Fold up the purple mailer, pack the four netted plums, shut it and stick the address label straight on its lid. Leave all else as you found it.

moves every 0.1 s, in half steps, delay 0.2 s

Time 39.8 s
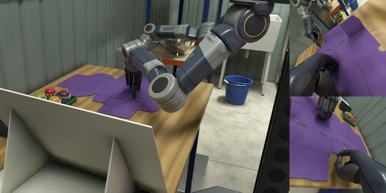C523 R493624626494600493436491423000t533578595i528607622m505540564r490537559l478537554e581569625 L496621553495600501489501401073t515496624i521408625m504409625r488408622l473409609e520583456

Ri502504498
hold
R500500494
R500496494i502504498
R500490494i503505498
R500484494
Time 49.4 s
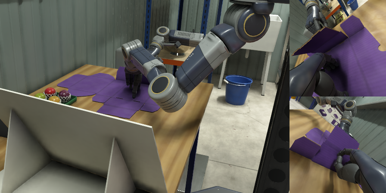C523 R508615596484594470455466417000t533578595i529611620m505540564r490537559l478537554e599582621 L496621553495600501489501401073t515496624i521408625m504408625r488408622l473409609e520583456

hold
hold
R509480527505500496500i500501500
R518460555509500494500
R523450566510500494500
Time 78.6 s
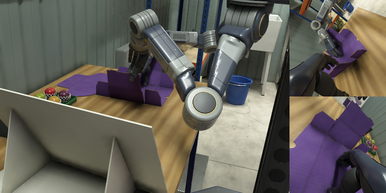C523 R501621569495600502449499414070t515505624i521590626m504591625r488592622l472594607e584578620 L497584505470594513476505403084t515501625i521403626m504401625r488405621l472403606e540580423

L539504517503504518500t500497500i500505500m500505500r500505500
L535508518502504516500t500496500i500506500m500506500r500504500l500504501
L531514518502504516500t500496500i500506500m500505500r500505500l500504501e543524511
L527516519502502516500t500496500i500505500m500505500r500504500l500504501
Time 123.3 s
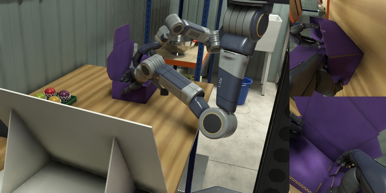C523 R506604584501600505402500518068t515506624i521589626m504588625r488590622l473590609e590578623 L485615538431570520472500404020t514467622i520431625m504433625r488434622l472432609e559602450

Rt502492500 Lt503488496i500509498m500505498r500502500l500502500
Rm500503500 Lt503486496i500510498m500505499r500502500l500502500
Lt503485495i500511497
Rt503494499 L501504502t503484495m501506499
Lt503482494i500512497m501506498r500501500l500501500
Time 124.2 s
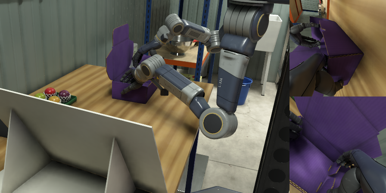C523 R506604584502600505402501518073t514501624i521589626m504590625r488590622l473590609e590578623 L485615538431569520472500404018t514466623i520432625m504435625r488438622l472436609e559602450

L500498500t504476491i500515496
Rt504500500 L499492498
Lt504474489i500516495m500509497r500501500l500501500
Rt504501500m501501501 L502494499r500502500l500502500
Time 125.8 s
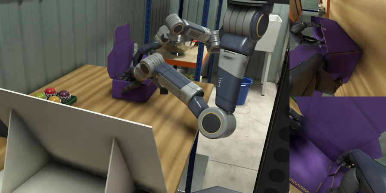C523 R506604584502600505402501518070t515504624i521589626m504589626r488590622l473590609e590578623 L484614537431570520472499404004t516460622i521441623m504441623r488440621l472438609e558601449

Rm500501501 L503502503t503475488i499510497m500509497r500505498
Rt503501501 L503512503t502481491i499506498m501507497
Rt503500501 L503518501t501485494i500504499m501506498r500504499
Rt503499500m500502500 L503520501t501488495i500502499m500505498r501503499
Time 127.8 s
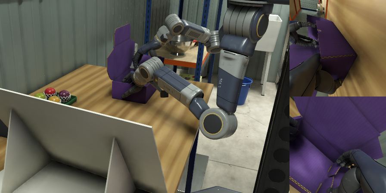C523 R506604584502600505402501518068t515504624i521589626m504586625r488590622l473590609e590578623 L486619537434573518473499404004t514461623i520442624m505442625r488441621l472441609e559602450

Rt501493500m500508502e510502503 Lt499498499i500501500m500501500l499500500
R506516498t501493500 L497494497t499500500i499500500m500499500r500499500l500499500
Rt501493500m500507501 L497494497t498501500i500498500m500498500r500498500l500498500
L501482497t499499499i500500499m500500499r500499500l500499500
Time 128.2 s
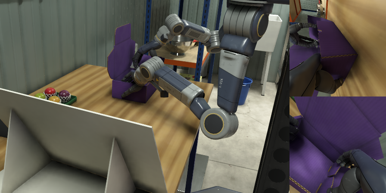C523 R506604584501600505402500518069t515504624i521589626m504588625r488590622l473590609e590577623 L485618537432571519472499404006t516462624i521442624m504441625r488441622l473441610e560602450

Rt501497499 L509454496t499500499i500499499m500499499r500499500l500498500
R504514500 L515428494t500507500i500494500m500494499r500494500l500493500
Rt502500500 L519416493t500511501i500490501m500492500l500492500
L517428495t501509501r500494500l500492500
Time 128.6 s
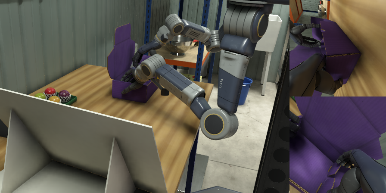C523 R506604584501600505402500518075t514500624i521589626m504591625r488590622l473590609e590577623 L486613537431570520471500404009t514463623i520440624m504439625r487439622l473439610e559602449

Rt501501500 L511462500t501505501i500498501m500498501
Rt501502500m501502500
Rt501503500
hold
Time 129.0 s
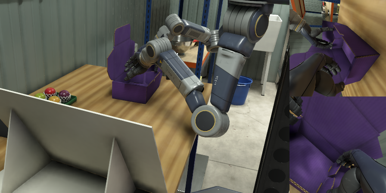C523 R506604584501600505402500518075t515500624i521589626m504591625r488590622l473590609e590577623 L489598536431570521471500404027t515473624i520431625m504432625r487432622l473430610e552599447

Rt501504501m500501501
Rt501505501m500500501 Li501500500
hold
Rt501506501m500499501 L500502500
hold
Rt501507501
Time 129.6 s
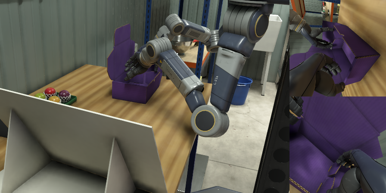C523 R506604584501600505402500518074t515501624i521589626m504592625r488590622l473590609e590577623 L489599536431569521471500404027t515474624i521432625m504432626r487432622l473430610e552600447

Rt501507500m500499500
Rm500498500
Rt501507500
hold
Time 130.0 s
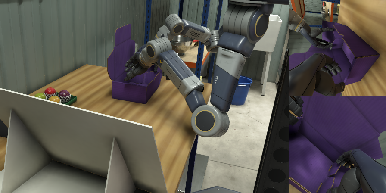C523 R506604584501600505402501518072t515503625i521589626m504591626r488590622l473590609e590577623 L489599536431569521471500404027t515474624i521432625m504432626r487432622l473430610e552600447

hold
R511486500t501507501m500498501 L505498507497496488500t500502500i500498500m500498500r500498500l500498500
R519462499501496502500t500505500i500499499m500497500r500498500l500501500 L509496516494494474500t500504500i500497500m500497500r500497500l500497500
R517450504504486509500t499499500 L510494520494492470500t500503500
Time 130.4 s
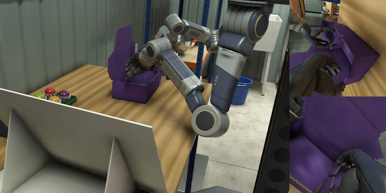C523 R506604584502600505402501518071t515504624i521589626m504591625r488590622l473590609e590577623 L489599536431569521471500404027t515474624i521432625m504432626r487432622l473430610e552600447

R515454509508476514500t499498500i500499500m500498500r500497500l500499500 L511494517494492470500t500503500i500497500m500497500r500497500l499497500
R512466513509470516500i500499500m500499500 L513494516494492470500
R508476514509470516500r500498500l500498500e546490518 L511494517494492470500t500503500i500497500m500497500r500497500l500497500
R504484516508470514500t500505500i500496500m500499500 L509496518494492470500
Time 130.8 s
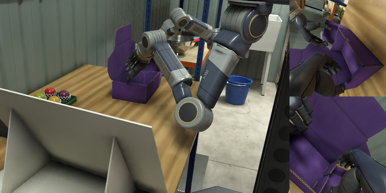C523 R509595585496600508400495509065t515507625i521588625m504588625r488588622l473590609e593575626 L491598540446583514477501403033t515477624i521429625m504429626r487428622l473426610e539595449

R505486517508470514500t500502500i500498500m500498500r499498500l500498500 L509498518494492470500t500504500i500497500m500497500r500497500l500497500
R505486517509470516500t500505500i500496500 L510498515494492470500
R504486516509470516500t500501500i500499500m500497500r500498500l500498500 L510500515495492472500t500503500i500497500m500497500r500497500l500497500
R504486516509470516500t500504500i500497500m500499500 L509506518495492472500t500503500i500497500m500497500r500497500
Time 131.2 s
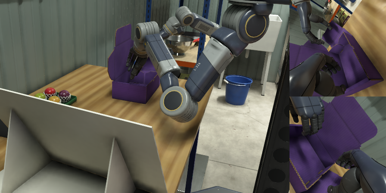C523 R509591589482598512402484485061t515510625i521585625m504586626r488586622l473588609e604573629 L494598543466594507483502401039t515480624i521426625m504426626r487425622l473423610e529590454

R505486517508470514500t499500500i500499500m500498500r500498500l500498500 L507512519495494472500t500503500i500497500m500497500r500497500l500497500
R505486517508470514500t500503500i500497500r500498500 L507524517495496478500t501504500i500497500m500496500r500497500l500497500
R505486517509470516500t500499500i500499500m500499500r500497500l500498500e539474510 L504536516497496486500i500497500r500497500l500497500
R505486517509470516500t500504499i500497500m500499499r500498500e534474510 L503548514499498492500t500504500i500496500m500496499r500496500l500496499
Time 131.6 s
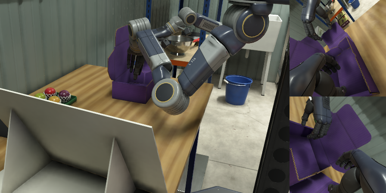C523 R510588593468594512411475462056t515512625i521582625m504584626r488584622l473585609e614571631 L496600547488599502489501401047t514484624i521422625m504422626r487422622l473420610e523586459

R505486517509470516500t500501500i500499500m500497500r500498500l500498500 L503556512t500503500
R505486517509470516500t500504500i500498500m500498500l500499500 L502558510t500504500i499496500m500496500r500496500l500496500e519516499
R503486518509470516500t499500500m500497500r500498500l500498500 L500554506l500498500e516512498
R503486518510468515500t500503500i500498500m500499500 L501544502i500498500l500499500
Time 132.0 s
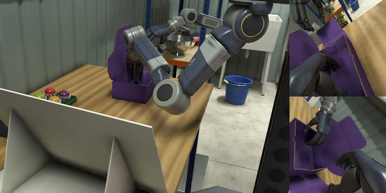C523 R510585597455589509426468441051t515515624i521580625m504582625r488582622l473583609e622566633 L497610551495600500491500400055t515488624i522418625m504418625r487418622l473416609e525588461

R503486518510468513500t500501500m500497500r500498500l500498500 L502534499
R504486516508470514500t500504500i500498500m500499500r500498500 L501528497
R503488514508472514500t500499500i500499500m500498500 L501524497
R501492508506482510500 L501522497
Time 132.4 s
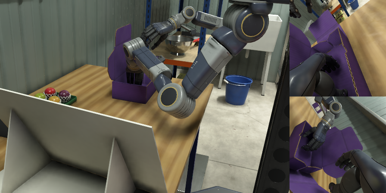C523 R510582601444583503445465424047t515517624i521578625m504579625r488580622l473581609e624567632 L497620552495600500490500400060t515491624i521416625m504415626r487415622l473413609e529591461

R499498503i500501500 L501522497
hold
hold
hold
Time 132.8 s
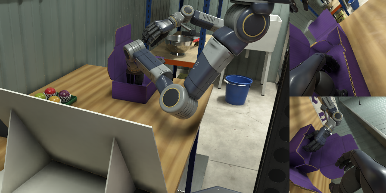C523 R510579603437578498459465416046t515516624i521577625m504578625r488578622l473580609e623570631 L497621552495600501491501400061t515491624i521417625m504416625r487415622l473413609e530591461

Li500498501
R499500498
R497500497 Lm499500500
Lt501499501i499497501
Li499497500
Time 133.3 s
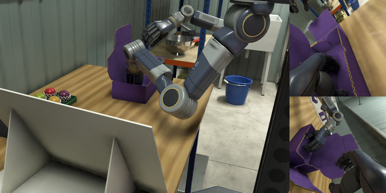C523 R510580603438578498459465416047t515516624i521578625m504577625r488578622l473580609e623570631 L497621552495600502490501400061t515492624i521417625m504415625r487415622l473413609e529591461

Lt501498501i499496500
Li500496500m501500500
R502508521497498508500 Li500496500
R507524560489494520500e516548465 Lt501499500
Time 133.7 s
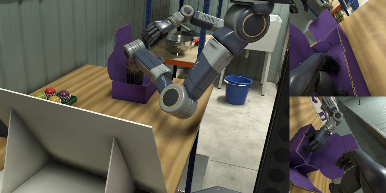C523 R510580603438578498459465416047t515516624i521578625m504577625r488578622l473580609e623570631 L497621552495600501490501400060t515491625i521417626m503415625r487415622l473413609e529591461

R511540586485494528500e512558454 Lt501500500i500498500
R511546591485494532500e495552457 Lt500496500i500502500m500502500
R507560571489494526500e484540466 Lt501493500i500503500
R502578536495496515500e482532473 Lt500494500
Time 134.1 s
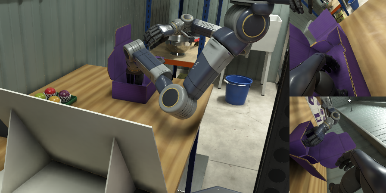C523 R511585616426567489468452418047t515516624i521578625m504577625r488578622l473580609e625578625 L497621552495600501490501400060t515491625i521417625m504415625r487415622l473413609e529591461

R494584500e487528473 Lt500495500i500501500
R489576472500500500500e491528471 Lt500496500
R489552468e497520477 Lt500497500m500499500
R495522483 Lt500498500i500500501
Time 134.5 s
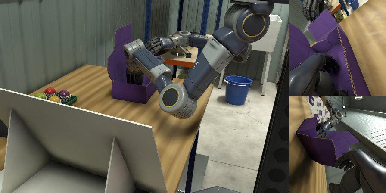C523 R511601622420558484476445420047t515516624i521578625m504577625r488578622l473580609e622586617 L497621552495600501491500400060t515491625i521417625m504417625r487415622l473413609e529591461

hold
hold
R493482477 Lt500499500i500499500
R486464454
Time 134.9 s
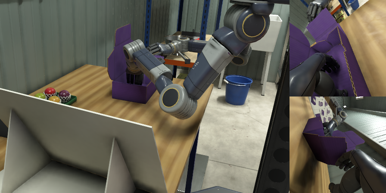C523 R510606619420558484476445420047t515516624i521578625m504577625r488578622l473580609e621589614 L497621552495600501491501400060t515492624i521417625m504416625r487415622l473413609e529591461

R481464443
R482472438e503506492
R480482435e501506491
R479490433e497510486
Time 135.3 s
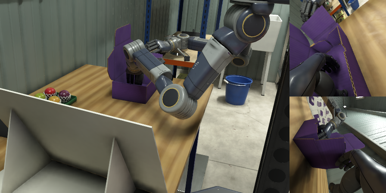C523 R507600609420558484475445420047t515516624i521578625m504577625r488578622l473580609e622590613 L497621552495600501491501400060t515492624i521417625m504416625r487415622l473413609e529591461

R479500433e493514483
R480508435t500499500m500501500r500501500l500501500e493514481
R480518441504500500500i500501500e492510486
R483528448512500497500t500497500i501504500m500503500r500503500l500503500
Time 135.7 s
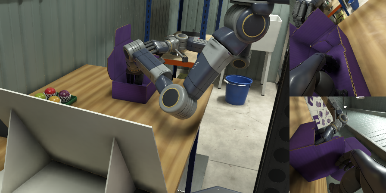C523 R503599595420559484475445420047t515516624i521578625m504577625r488578622l473580609e621592610 L497621552495600501491501400060t515492624i521417625m504416625r487415622l473413609e529591461

R487532458521500494500i501507501l500502500
R492530469529498491500t500499500i501507501r500501500
R496522484534500488500i501505501
R497514493537500489500i501502500
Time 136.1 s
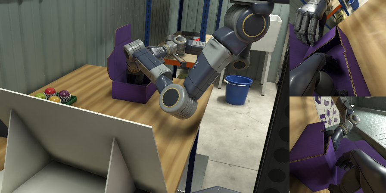C523 R500604585422562491474455414052t515513624i521580625m504580625r488581622l472583609e620593609 L497621552495600501491501400060t515492624i521417625m504416625r487415622l473413609e529591461

R498510494537500489500i501500500
R498512494534500488500t500502500i500498500m500498500r500498500l500498500e476460547
R499512496530500490500t500501500i500501500m499500500
R499514498527500491500t501508500i500497500m500498500r500496500l500496500
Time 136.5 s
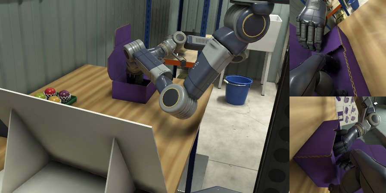C523 R499608584427568509471482406053t515514624i521583626m504580625r488581622l472583609e617587618 L497621552495600501491501400060t515492624i521417625m504416625r487415622l473413609e529591461

R500514500521500494500t501508499
R501516504516500496500i500496500m500498500r500497500l500497500
R500516506509500496500t500505499i500495499m500497499r500496500l500496500
R500512504m500497500
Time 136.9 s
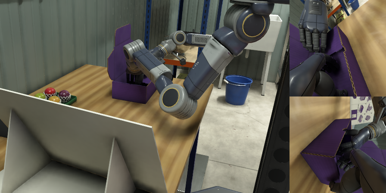C523 R499610584431569522471501404044t516521624i520581626m504578625r488577622l472579609e612581623 L497621552495600501491501400060t515492624i521417625m504416625r487415622l473413609e529591461

R501510504t500503500i501496500m500497500r500497500l500497500
R501510504t500502500i501496500m500498500r500498500l500498500
R501508504498500501500t500503500i501496500m500497500r500498500l500498500
R501508504i500496500r500498500l500498500
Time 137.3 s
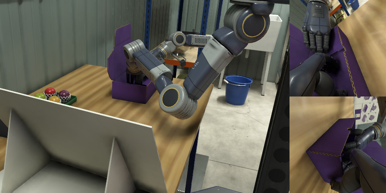C523 R500613585432569523471504404036t516525623i520578625m504575625r488573622l472575609e612581623 L497621552495600501491501400060t515492624i521417625m504416625r487415622l473413609e529591461

R501508504496500501500t500503500i500496500m500498500r500498500l500498500
R500508504i500496500m500498500r500497500l500497500
R500508504498500501500t500503500i501496500m500497500
R501508504497500499500t500504500i501495500m500497500r500498500l500498500
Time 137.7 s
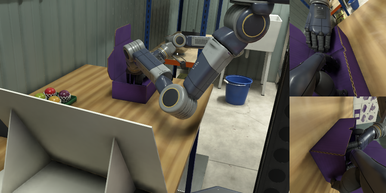C523 R500614586431569522471501404031t516528623i520575625m504572625r488570622l472572609e613582623 L497621552495600501491501400060t515492624i521417625m504416625r487415622l473413609e529591461

R501506502t500505499i500494500m500497500r500498500l500498500
R501504502500500500500t500506498i500493499m500497499r500497500l500497500
Rt500507498i500493499m500496499r500497500l500497500
Rt500507498i500493498r500497500l500497500
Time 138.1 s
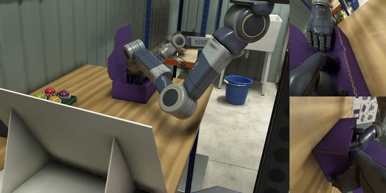C523 R500616587431570521471500404023t516532623i521572625m504569625r488567622l472569609e614582622 L497621552495600501491501400060t515492624i521417625m504416625r487415622l473413609e529591461

R499500498t501507499m500497500
Rt501509498i500492499m500497500
Rt501510497i500492499
Rt501512496i500491498m500496499r500499500l501499500
Rt502514496i500490498m500495499r500498500l501498500
Rt502515495i500489497
R500498500t502516494i500489497m500494498l500499500
R501494502t502518494i500488497l500499500
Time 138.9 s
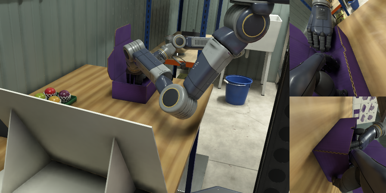C523 R500616587431570521471500404019t516534623i521569625m504566625r488563622l473565609e614583622 L497621552495600501491501400060t515492624i521417625m504416625r487415622l473413609e529591461

R501488502
R500488500t501519493i500487497m500494498
Rt500520492i499486496m500492497r500499500l500499500
Rt500521491i499485496
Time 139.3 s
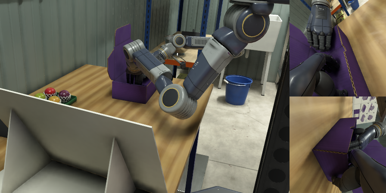C523 R500615587432570521471500404017t517535623i521569625m504565625r488562622l473564609e614582623 L497621552495600501491501400061t515492624i521417625m504416625r487415622l473413609e529591461

Rt500522491i499484496r500498500
Rt500524490m501492498
R500490500t500525489i499484495m501492497l500499500
R500486500t500527488i499483495m501491497
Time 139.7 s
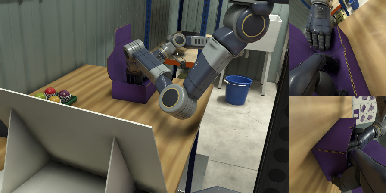C523 R500615587431570521471500404016t518535623i521568625m503564625r488561622l473563609e614582623 L497621552495600501490501400061t515492624i521417625m504416625r487415622l473413609e529591461

Rt499528487i499482494m500490496r500498500l500498500
R502490499i499482494r500495498
Rt499530486i499481494m500489496r500494498
hold
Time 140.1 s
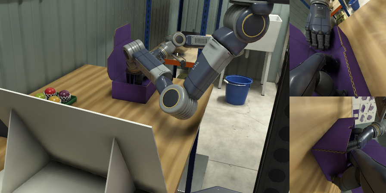C523 R500614587431570521471500404015t518536624i521567625m504564625r488561622l473562609e614582623 L497620552495600503490502400061t515492624i521417625m504416625r487415622l473413609e530592461

Rt499532484i500482494m501489496
Rt499533483r501495498l500499500
Rt499533482m501490496l500498500
Rt499532482m500491496r501494498
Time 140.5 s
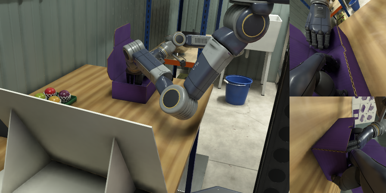C523 R500613587431570521471500404008t519538623i521561624m504560624r487559621l473561609e614582623 L497620552495600503490502400061t515492624i521417625m504416625r487415622l473413609e530592461

Rt499533481i499487495m500490496l500498500
R502492495
R502486495t498533482
Rr501493497
hold
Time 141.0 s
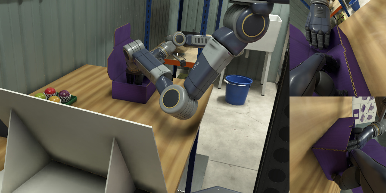C523 R500613588431570521471501404004t518540623i521558624m504558624r488559621l472558609e614581623 L497620552495600503490502400061t515492624i521417625m504417625r487415622l473413609e530592461

hold
R501500497t497530484i500489496r500494498
R501510497t495524489i500493498m501492497r500495498
R503516497t494519491i500496499m500494497
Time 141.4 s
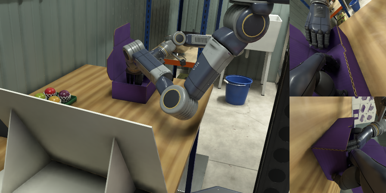C523 R500612588431570521471501404004t518540623i521558624m504559624r488559621l472558609e614581623 L497620552495600504490503401060t515492624i521418625m504417625r487415622l473413609e530592461

R503520497t493516493i499497499m500495498
R501524497t493514494i500498499r501496499
R501528497t495513495i500499500m501496498
R499530498t497511496i500499500r501497499
